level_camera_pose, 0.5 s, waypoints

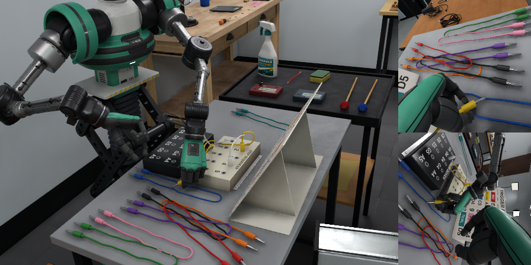R -200 563 983, 41 82 -39, 69 0 72, 8, tips 15 30 124, 16 63 125, 6 44 74, -10 40 66, -21 39 60. L -96 726 1082, -21 96 17, -2 -18 98, 7, tips 15 -31 124, 15 -62 125, 7 -44 70, -10 -40 64, -22 -39 58. Base. Camera 1550, -3 46 89, 100 7 0
R450641496541582461569500572008t500500500i500500500m500500500r500500500l500500500 L476682521479596517498482598007t500500500i500500500m500500500r500500500l500500500 B500500500

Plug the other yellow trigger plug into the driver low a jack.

Rt500501500m499500500r500500499 L476681521479595523496476597008t501501500i499499500m500500503r500500502l500500501
